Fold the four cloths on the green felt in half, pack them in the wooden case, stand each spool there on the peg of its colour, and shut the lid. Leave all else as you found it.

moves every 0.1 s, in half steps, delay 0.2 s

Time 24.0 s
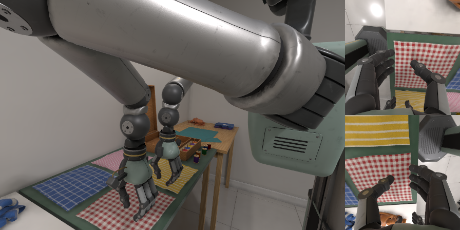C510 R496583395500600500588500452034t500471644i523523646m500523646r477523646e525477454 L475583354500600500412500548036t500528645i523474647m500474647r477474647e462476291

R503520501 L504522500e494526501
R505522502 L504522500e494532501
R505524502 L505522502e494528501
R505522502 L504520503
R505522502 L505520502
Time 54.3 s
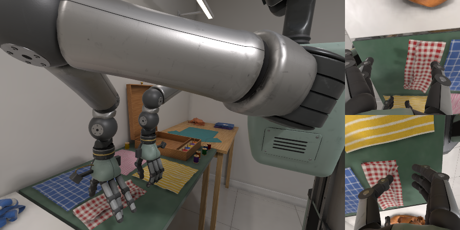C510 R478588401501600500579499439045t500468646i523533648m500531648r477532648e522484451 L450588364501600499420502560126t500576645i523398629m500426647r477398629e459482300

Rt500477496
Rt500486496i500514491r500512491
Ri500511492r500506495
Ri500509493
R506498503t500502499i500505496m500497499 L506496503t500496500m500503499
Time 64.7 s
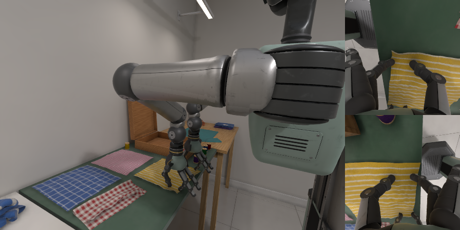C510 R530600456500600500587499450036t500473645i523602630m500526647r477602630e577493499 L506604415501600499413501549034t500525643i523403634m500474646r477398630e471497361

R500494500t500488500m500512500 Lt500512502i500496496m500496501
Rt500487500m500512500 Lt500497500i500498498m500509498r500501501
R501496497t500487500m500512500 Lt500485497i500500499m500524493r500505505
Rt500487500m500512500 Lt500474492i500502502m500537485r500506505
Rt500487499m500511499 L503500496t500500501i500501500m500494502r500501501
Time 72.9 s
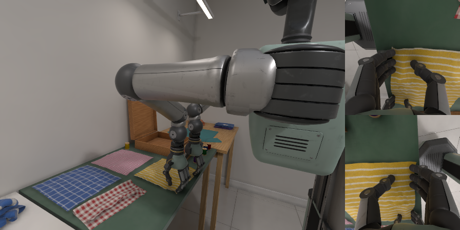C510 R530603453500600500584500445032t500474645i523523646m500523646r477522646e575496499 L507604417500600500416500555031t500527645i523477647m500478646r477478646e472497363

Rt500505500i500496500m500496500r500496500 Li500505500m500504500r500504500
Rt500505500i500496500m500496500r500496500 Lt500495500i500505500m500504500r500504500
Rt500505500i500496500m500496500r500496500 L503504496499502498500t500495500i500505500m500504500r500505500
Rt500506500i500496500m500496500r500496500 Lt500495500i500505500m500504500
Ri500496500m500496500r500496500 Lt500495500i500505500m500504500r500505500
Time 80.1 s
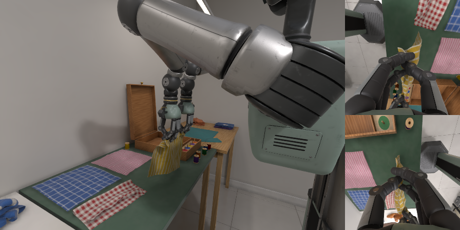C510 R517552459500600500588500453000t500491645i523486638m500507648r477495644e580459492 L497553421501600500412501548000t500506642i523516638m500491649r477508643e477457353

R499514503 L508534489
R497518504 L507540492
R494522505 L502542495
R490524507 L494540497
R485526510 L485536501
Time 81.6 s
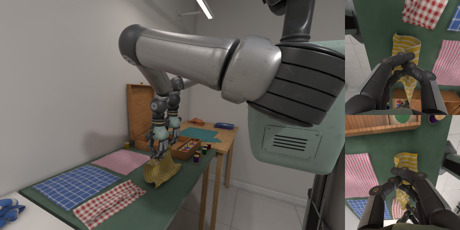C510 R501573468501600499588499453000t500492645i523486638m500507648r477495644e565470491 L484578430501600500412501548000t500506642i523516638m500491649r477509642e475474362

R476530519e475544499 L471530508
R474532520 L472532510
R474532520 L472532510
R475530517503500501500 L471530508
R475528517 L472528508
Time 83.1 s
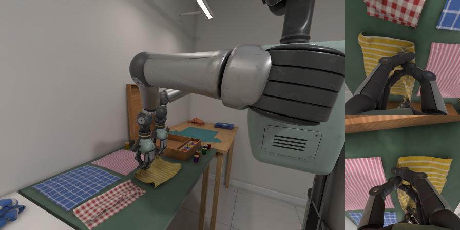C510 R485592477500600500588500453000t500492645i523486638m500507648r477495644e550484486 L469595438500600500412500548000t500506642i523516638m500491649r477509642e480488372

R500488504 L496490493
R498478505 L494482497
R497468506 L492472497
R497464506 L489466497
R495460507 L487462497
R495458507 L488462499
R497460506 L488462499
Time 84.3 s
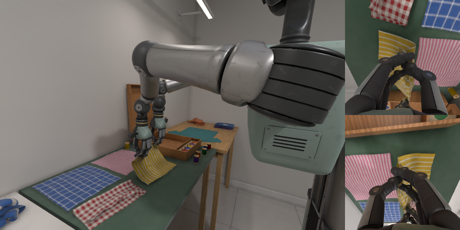C510 R482576479500600500588500453000t500492645i523486638m500507648r477495644e551476484 L465580441500600500412500548000t500506642i523516638m500491649r477509642e482480372

L496490493
hold
R504496503 L499498494
hold
hold
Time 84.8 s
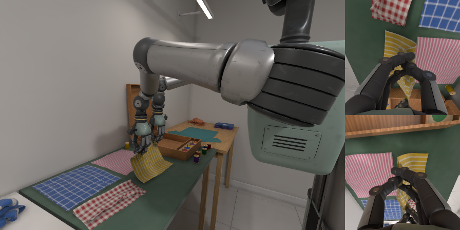C510 R481573479500600500588500453000t500492645i523486638m500507648r477495644e551475484 L464577441500600500412500548000t500506642i523516638m500491649r477509642e482478372

R503496501
hold
R503500501 L498502492
R503508501 L496510493
R503518501 L493520495
R504528500500504500500 L493530495499502498500
R504534498 L494532492
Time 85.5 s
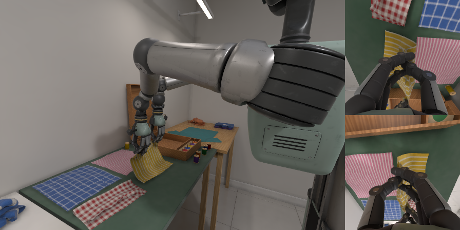C510 R481574479500600500588500453000t500492645i523486638m500507648r477495644e551475484 L464578442500600500412500548000t500506642i523516638m500491649r477509642e482479372

R502534499502504499500 L494532492498502501500
R504532498502504499500e486518494 L494532492e499538507
R504532498500504500500e488516495 L495530491501502502500e496540502
R503532496500506500500 L497530490500502500500
R506532495 L499528489500502500500
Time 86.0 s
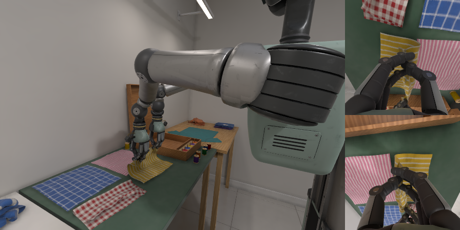C510 R481583479501600500587499451000t500492645i523486638m500507648r477495644e549480483 L462586442501600500413501550000t500506642i523516638m500491649r477509642e483486374

R509530495501506502500 L499526489500504500500
R514530493500508500500 L503526487500506500500
R519530488502508499500 L507524487500506500500
R519528485502508499500 L506522486500506500500
R521526484500508500500 L508522485
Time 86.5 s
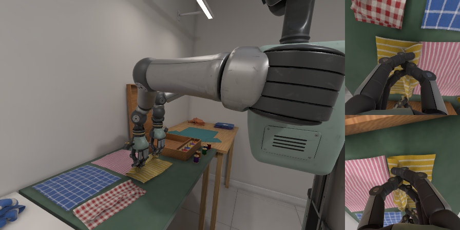C510 R482592477501600499585499447000t500492645i523486638m500507648r477494644e548485484 L462594441501600500416501554000t500506642i523516638m500491649r477509642e482492374

R522522486 L510522484498502501500
R525522487 L511520483
R523518488 L511516486
R521512489 L509512486
R516508492 L506510486
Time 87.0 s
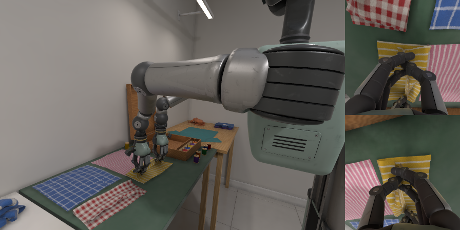C510 R487600473501600500583499444000t500492645i523486638m500507648r477494644e550489486 L465601438501600499418501557000t500505642i523516638m500491649r477509642e481494373

R513506495 L503506487
L502504490
hold
hold
R505506502503502501500 L499504494501500502500
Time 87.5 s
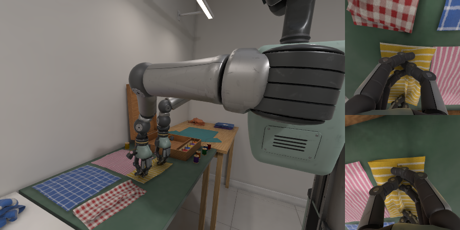C510 R490602471500600500583500444000t500492645i523486638m500507648r477494644e551490487 L467603437501600500418501557000t500505642i523516638m500491649r477509642e479495372

R505508502 L498506492502500504500
R505510502501500502500 L498508492
R505510502 L496510493
hold
R505510504501502497500
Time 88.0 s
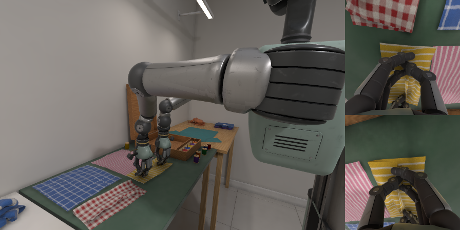C510 R490602471498600500583501444000t500493644i523486638m500508648r477493643e552491487 L467603437499600501418499557000t500505642i523516638m500491649r477509642e479495371

hold
hold
hold
Rt500530480r500490494 Lt500476484i500499501m500525488r500508495
Rt500519488i500510504m500486493r500501498 Lt500486491i500489504m500514492r500497499
Rt500495498i500527508m500506498r500521503 Lt500508500i500470508m500495497r500483502
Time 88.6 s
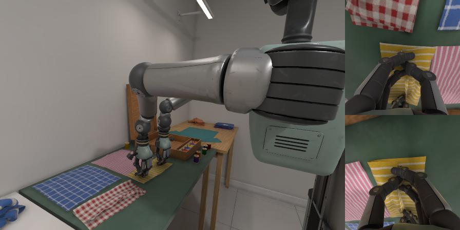C510 R490602471498600500582502443000t500493644i523486638m500508648r477493643e552491487 L467603437500600501418499557000t500505642i523516638m500491648r477509642e479495371

Rt500478501i500539508m500519499r500534504 Lt500525503i500458508m500484498r500469504
Rt500473501i500530504m500520499r500532503 Lt500529504i500467505m500479499r500465504
Rt500474501i500523502m500523500r500529502 Lt500527503i500476502m500477501r500473502
Ri500518501m500520500r500522500 Lt500521502i500479502m500481501r500482501
Rt500489500i500515501m500515500r500517500 Lt500516501i500485501m500486500r500487501
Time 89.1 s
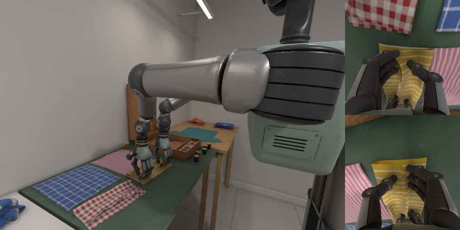C510 R490603472499600500582501443035t500472645i523522646m500524646r477524646e552491487 L466604437499600501418499557033t500525644i523479646m500474646r477476646e479495371

R504504495t500495500i500512501m500504501r500512500 L504506495t500513500i500488500
R506504495t500505499i500498500m500497500r500499500 L506506495t500505500i500495500m500495500r500496500
R511504494t500519497i500489499m500488500r500487500 L509506491t500488498i500505500m500507500r500504500
R511504494t500531491i500482497m500483498r500480498 L511506490t500472494i500514499m500515499r500511499
R509502495t500531489i500482496m500482497r500480497 L511504490t500463487i500519496m500520497r500517496
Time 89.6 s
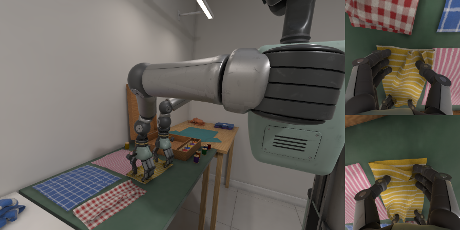C510 R490603471499600500582501443051t500465644i523530646m500534646r477536645e552491487 L466604436499600501418499557058t500539644i523468645m500463646r477469646e479495371

R509502495t500520493i500486497m500486497r500484497 L506504490t500472489m500517497
R509500495t500507499i500492499m500492499r500491499 L504502491t500486495i500511498m500512498r500510498
R508498494t500496504i500498501m500498501r500497501 L504500491t500500503i500504501m500505501r500504501
R510498493t500492506i500501502m500501502r500501502 L509500491t500508507i500500503m500500502r500500503
R511498494t500491506i500502503 L508500489t500509507
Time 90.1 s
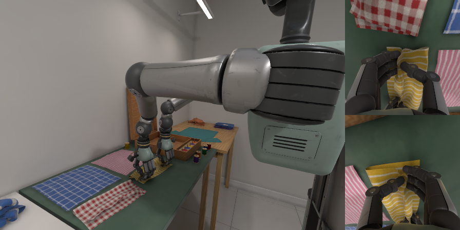C510 R493604470499600500582501443002t500495637i523509643m500514644r477513643e553491489 L468605434500600500418499557003t500504635i523488643m500484643r477487643e477495369

R511498494t500493504m500502502r500503502 L508500489t500508505i500498502m500497502r500498502
R511500494t500495503 L508502489
R510500493 L508502489t500504503i500498502m500498502
R510502493t500497501m500502501 L509502486t500504502r500498501
R511502494t500498501i500501501r500501501 L509504486i500498501m500498501r500498501
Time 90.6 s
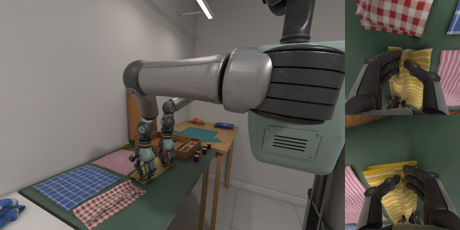C510 R495603469499600501582501443011t500486643i523510645m500515645r477515645e555491489 L470604433499600501418499557011t500513642i523488645m500484645r477486645e476494368

R509502495t500498501 L506504490t500502501i500498501
Ri500501501m500502501r500501501 Lt500502501m500498501
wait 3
Rr500502501 Lt500502501i500498501r500499501
Rt500496501i500506501m500504501r500505501 Lt500505501i500495501m500496501r500496501
Rt500490501i500514501m500510501r500511501 Lt500511502i500488501m500490501r500490501
Rt500485501i500519501m500514501r500515501 Lt500515502i500483501m500487501r500485501
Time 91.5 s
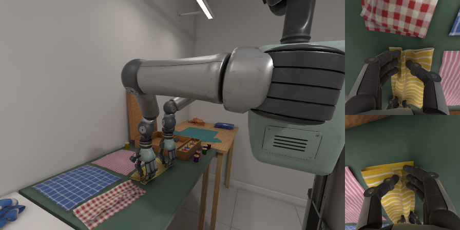C510 R496603469499600501582501443015t500483644i523511646m500516646r477515646e556491490 L471604432499600501418499557016t500517644i523487646m500483646r477485646e475494367

Rt500485501i500518501m500514501r500514501 Lt500515501i500484501m500487501r500485501
Rt500487500i500516500m500512500r500513501 Lt500515500i500486500m500489500r500487500
Rt500490500i500513500m500510500r500510501 Lt500513500i500489500m500491500r500490500
Rt500497500i500510500m500509500r500509501 Lt500510500i500491500m500493500r500492500
Ri500507500r500509501 Lt500508501
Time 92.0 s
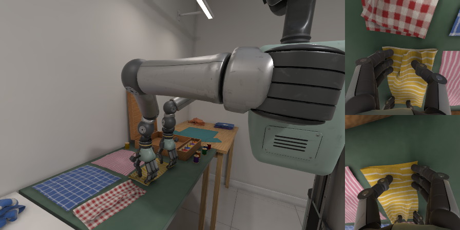C510 R496603469499600501582501443044t500467645i523529646m500529646r477528646e556491490 L471604432499600501418499557042t500530644i523471646m500470646r477470646e475494367

Rt500503499i500501500m500500501r500501500 Lt500499500i500499500m500499500r500499500
Rt500509498i500494500m500494500r500496500 Lt500489499i500506500m500505500r500505500
Rt500516496i500489499m500490499r500491499 Lt500479496i500511499m500511499r500511499
Rt500517496i500489499m500489499r500490499 Lt500472492i500515498m500515498r500515498
Rt500511498i500492499 Lt500480494
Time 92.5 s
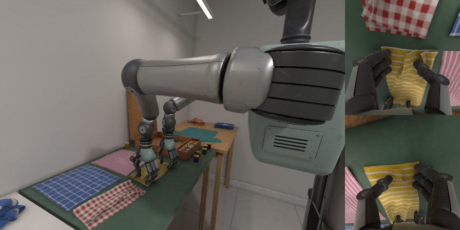C510 R497603468499600500582501443040t500472643i523530646m500530646r477528646e556491490 L471604432499600500418499557040t500528644i523470646m500470646r477470646e475494367

Rt500503500i500495500 Lt500492498i500508499m500508499r500508499
Rt500499502r500496501 Lt500502503i500503501m500504501r500503501
Rt500497502i500499501m500498501 Lt500506504m500502501
Rt500497502r500498501 Lt500506504
Li500500501m500501501
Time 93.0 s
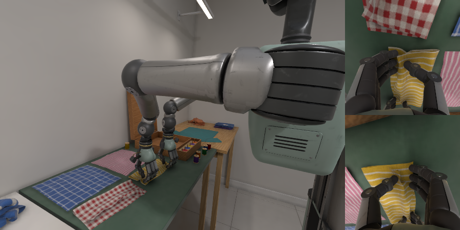C510 R497603468499600500582501443024t500481642i523522645m500522645r477521645e556491490 L471604431500600500418500557015t500513640i523482645m500480645r477482645e476494367

Rt500498501 Lt500504502i500499501r500500501
hold
R499502498 L499502498
R499492498t500497500i500501500m500501500r500500501 L499494498t500504502i500498501m500499501r500498501
R499480498t500495501i500503501m500503501r500503501 L501482497t500508502i500494501m500496501r500494501
R503466496t500494501i500504501m500505501r500506501 L504466495t500510501i500492500m500493500r500492500
R505456493t500495501r500505500e504474500 L506456495i500493500
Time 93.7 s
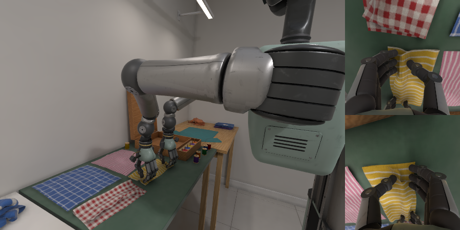C510 R497602469499600500582501443027t500477644i523523646m500522646r477521647e556491490 L471603432500600500418500557021t500519644i523481646m500480646r477481647e475494367

R510454488i500502500m500503500e507472501 L510456488m500496500
R514460484e507478501 L514458484t500503500
R518464479i500501500 L519462476
R522464473 L522466473
R523470470 L524472472
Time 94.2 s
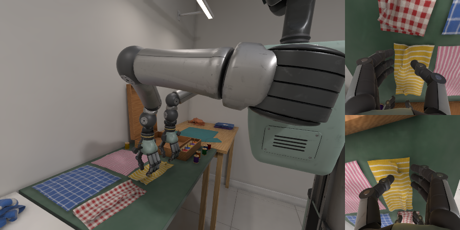C510 R499592466499600501582501443037t500472645i523526647m500527647r477526647e559484491 L473592429499600501418499557037t500528645i523473646m500474647r477473646e473486363

R524476472 L524476472
R519484476 L519482476
R515488481 L515488481
R510494488 L508494489500500500500
hold
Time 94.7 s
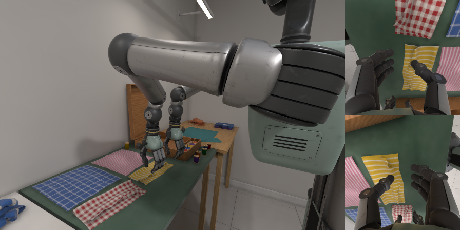C510 R505585460499600501582502443038t500472645i523527647m500527647r477526647e562480492 L479586423499600501418499557037t500529645i523473646m500474647r477473646e470481357

hold
hold
hold
L503500496
L504500498
hold
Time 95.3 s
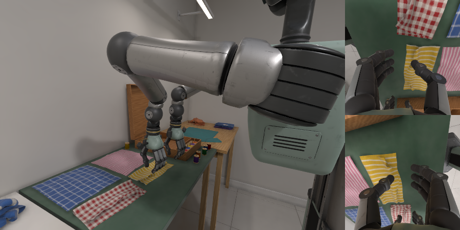C510 R506585459499600501582501443038t500472645i523527647m500527647r477527647e563480492 L480586422499600500418499557037t500529645i523473646m500474647r477473646e470480356

hold
hold
B502499500
B508497500
B518495500
B528492500
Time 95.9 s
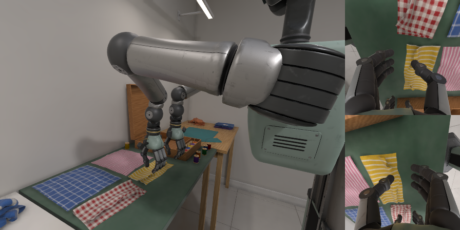C510 R505585460499600501582501443038t500472645i523527647m500527647r477527647e562480493 L480586423499600501418499557037t500529645i523473646m500474647r477473646e470480357

B536488500
B542486500
B546485500
B548485500
B549484500
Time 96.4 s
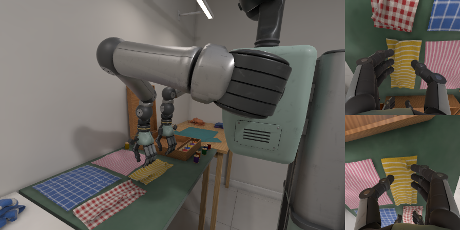C510 R492585474499600501582501443038t500472645i523527647m500527647r477527647e551480505 L466586437500600500418499557037t500529645i523473646m500474647r477473646e458481369

B546485500
B542487501
B537489501
B529491500
B519494500
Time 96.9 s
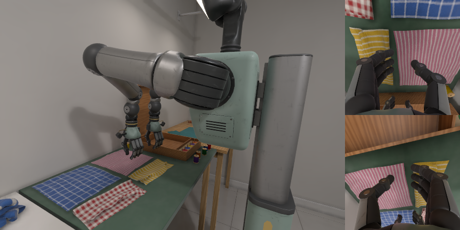C510 R473585493499600501582501443038t500472645i523527647m500527647r477527647e532480524 L448586456499600500418499557037t500529645i523473646m500474647r477473646e440480388

B510497500
hold
L503496494
hold
hold
